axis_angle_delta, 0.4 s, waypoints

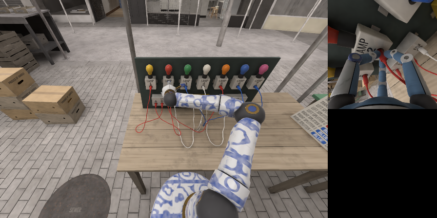R 710 120 262, 91 1 -42, -42 2 -91, 10, tips 0 -13 144, 11 7 145, -11 7 145. Base. Head 0 46. Camera 20 151 774, 70 0 -72, 0 -100 0

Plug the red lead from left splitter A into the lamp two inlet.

position: 0.0 0.0 -0.2; rotation: 0.43 -0.90 0.06 0.1; gripper: 0.6; thumb: 0.0 0.0 0.0; index: 0.0 0.0 0.0; middle: 0.0 0.0 0.0
base: 0.0 0.0 0.0
head: -0.1 0.0
